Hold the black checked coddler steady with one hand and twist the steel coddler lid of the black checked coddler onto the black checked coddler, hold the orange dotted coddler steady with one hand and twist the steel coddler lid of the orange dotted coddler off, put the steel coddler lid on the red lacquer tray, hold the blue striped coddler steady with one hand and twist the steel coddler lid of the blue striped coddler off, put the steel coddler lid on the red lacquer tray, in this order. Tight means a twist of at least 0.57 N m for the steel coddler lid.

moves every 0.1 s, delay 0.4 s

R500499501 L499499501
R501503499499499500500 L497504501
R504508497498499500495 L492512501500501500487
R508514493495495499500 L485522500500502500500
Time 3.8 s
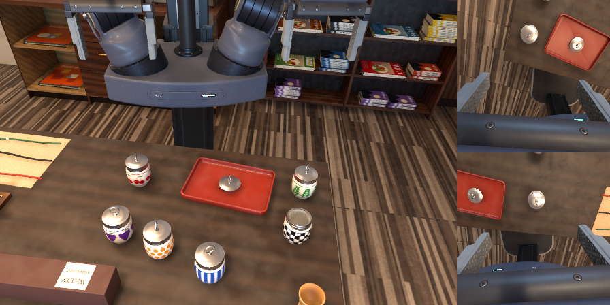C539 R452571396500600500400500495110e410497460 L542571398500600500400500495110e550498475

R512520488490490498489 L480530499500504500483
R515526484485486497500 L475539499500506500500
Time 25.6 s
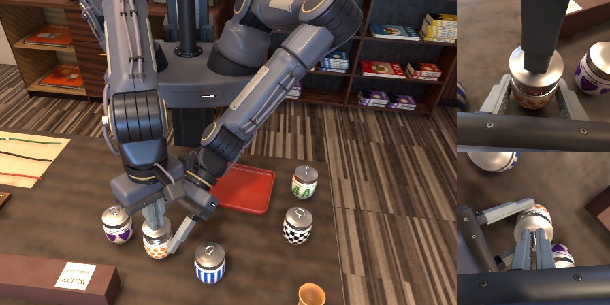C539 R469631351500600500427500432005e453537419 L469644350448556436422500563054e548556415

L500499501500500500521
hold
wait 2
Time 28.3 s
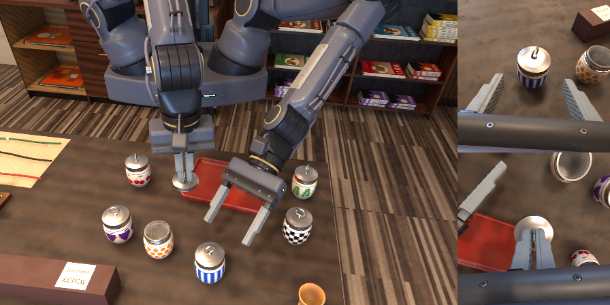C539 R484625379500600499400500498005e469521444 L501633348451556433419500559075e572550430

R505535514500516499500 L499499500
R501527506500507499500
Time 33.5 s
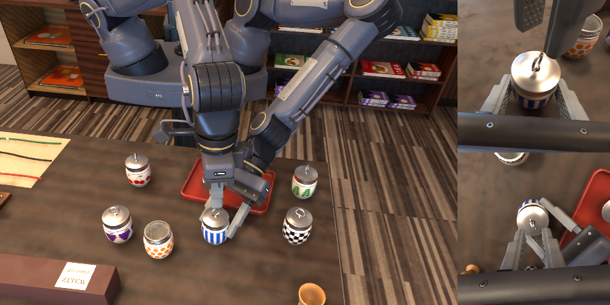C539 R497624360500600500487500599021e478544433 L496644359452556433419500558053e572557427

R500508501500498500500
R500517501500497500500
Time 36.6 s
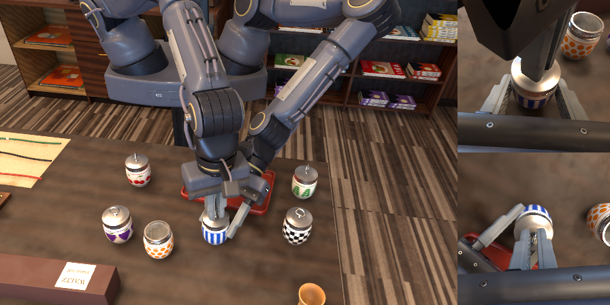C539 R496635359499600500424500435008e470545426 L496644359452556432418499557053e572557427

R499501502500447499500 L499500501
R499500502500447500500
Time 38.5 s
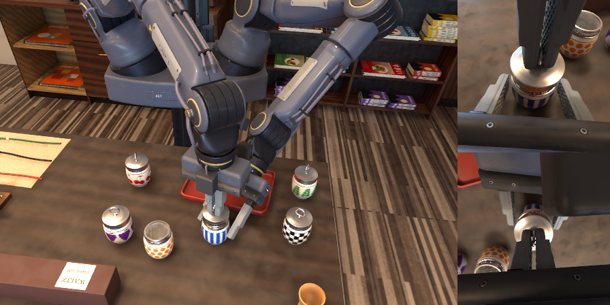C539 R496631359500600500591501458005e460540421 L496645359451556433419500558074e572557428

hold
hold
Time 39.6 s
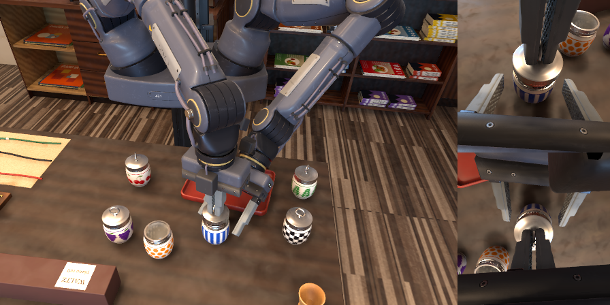C539 R496631360500600500591501458005e460539421 L499641363452556433419500558074e577552433

R519501549 L556476522
R519509550e515485524 L551478519
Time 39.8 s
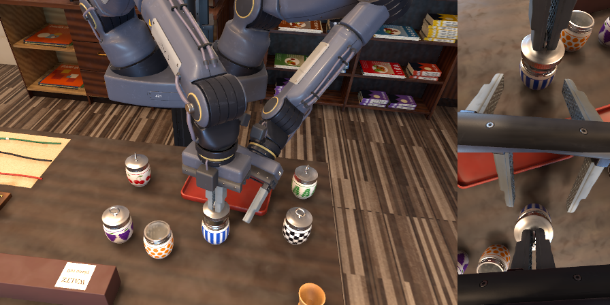C539 R498627363500600500591500458005e460536424 L509635369452556433419500558074e584548442

R518517548e518491522 L546481517
R514529538 L536485513
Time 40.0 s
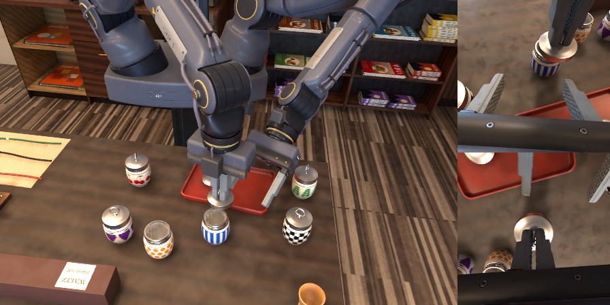C539 R500626369500600500591500458005e462530428 L517631374452556433419500558074e592545456

R510537526 L525489509
R504536514 L512494504
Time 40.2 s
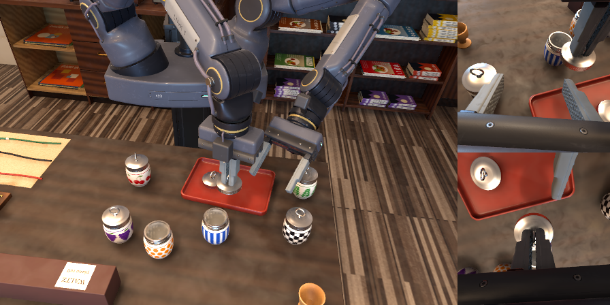C539 R506627382500600500591500458005e464527434 L532625379452556433419500558074e598546470

R501530506
R499521501
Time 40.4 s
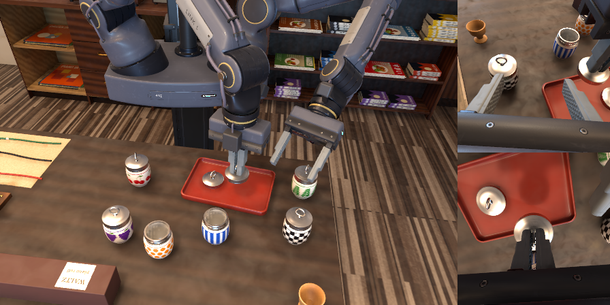C539 R509631389499600500591500458005e468527437 L538622381452556433419500558074e602549480

R499511500
R499504501
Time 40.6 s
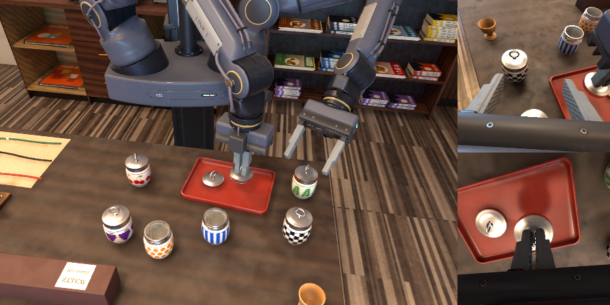C539 R511639393499600500591501458005e471530436 L543620382452556433419500558074e602550484

hold
hold
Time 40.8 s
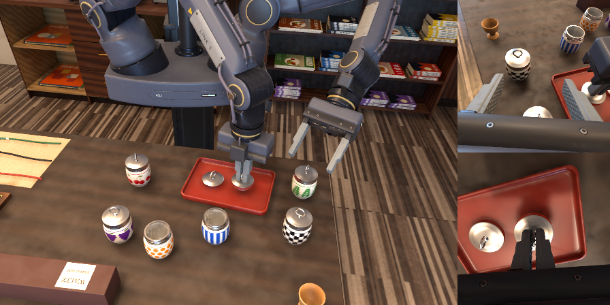C539 R511645394499600501591501458005e472533435 L543620382451556433419500559074e603550484

R499500501500500500520
hold
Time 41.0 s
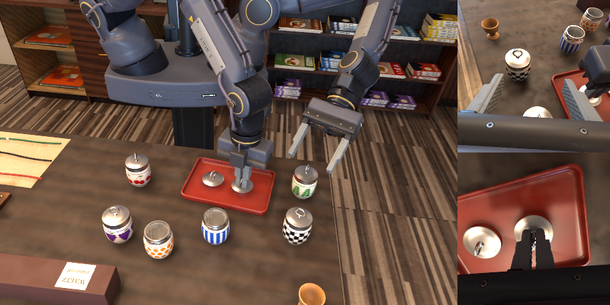C539 R511647394500600500591500458005e473534434 L543620382451556433419500558074e603550484

hold
hold
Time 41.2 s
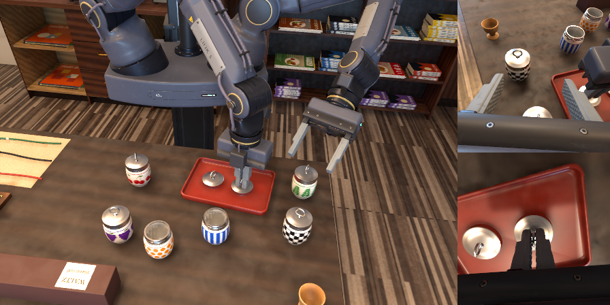C539 R511647394500600500591501458005e473534434 L543620382451556433419500558074e603550484

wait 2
R500495501
R500487501
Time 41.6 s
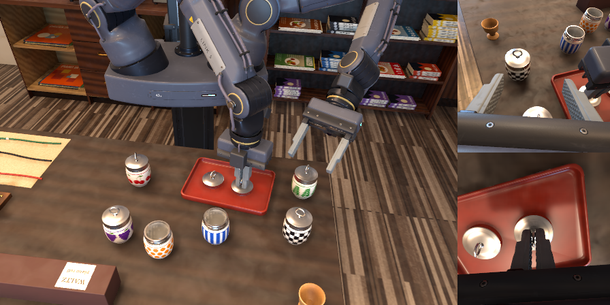C539 R511647394499600500591501458013e473534434 L543620382451556433419500558074e603550484

R499475501
R499463501e492480511
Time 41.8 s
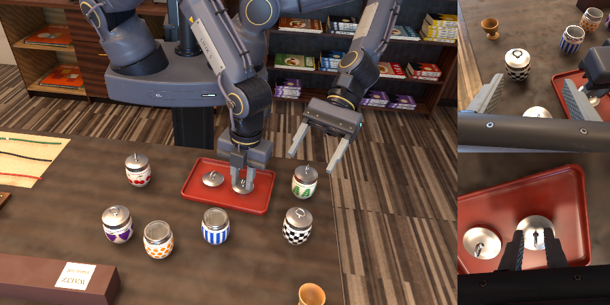C539 R511647394499600500591501458025e473534434 L543620382451556433419500558074e603550484

R499457500e490477513
R499455501e489478512
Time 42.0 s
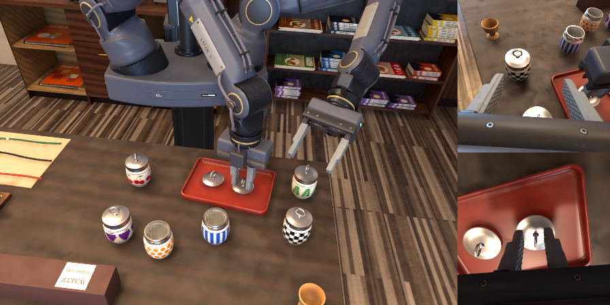C539 R511646394499600500591501458025e472532435 L543620382451556433419500558074e603550484

R499461500e490483510
R499469500
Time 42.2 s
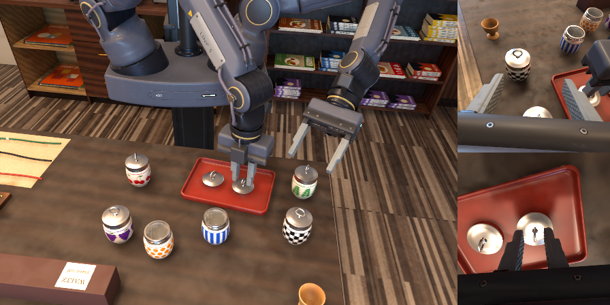C539 R511638394500600500591500458025e470528437 L543620382451556433419500558074e603550484

R499480501
hold
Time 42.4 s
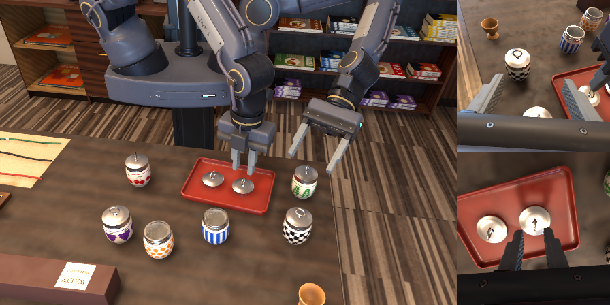C539 R511631394500600500591500458025e468523440 L543620382451556433419500558074e603550484

R499498501
hold
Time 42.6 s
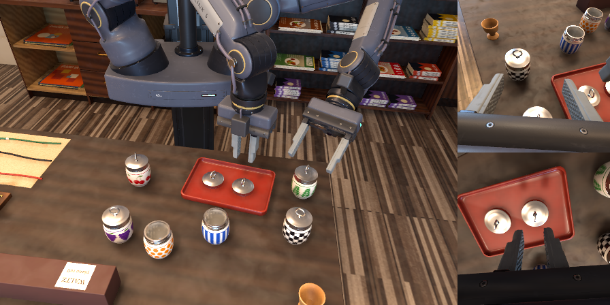C539 R511622394500600500591500458025e466520442 L543620382451556433419500558074e603550484

hold
hold
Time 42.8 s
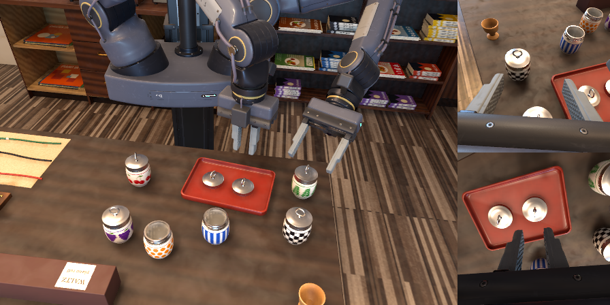C539 R511620394500600500591500458025e465519442 L543620382451556433419500558074e603550484

hold
hold
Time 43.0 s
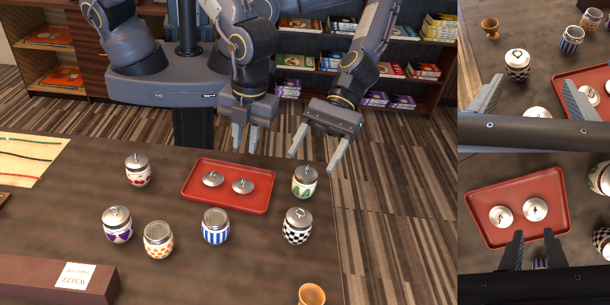C539 R511620394499600500591501458025e465520442 L543620382451556433419500558074e603550484

hold
hold
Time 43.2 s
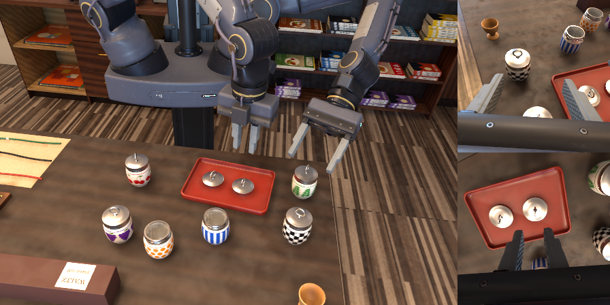C539 R511620394499600500591501458025e465520442 L543620382451556433419500558074e603550484

hold
hold
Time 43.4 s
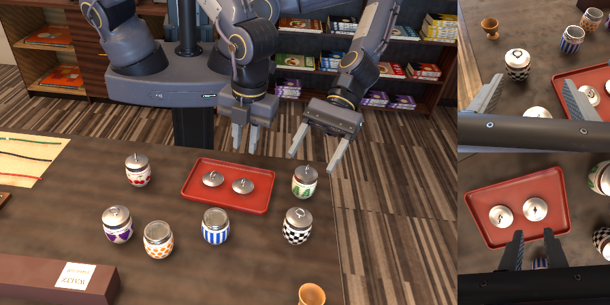C539 R511620394499600500591501458025e465520442 L543620382451556433419500558074e603550484

hold
hold
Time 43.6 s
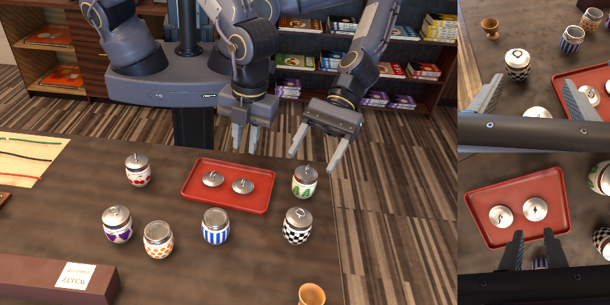C539 R511620394499600500591501458025e466520442 L543620382451556433419500558074e603550484

done
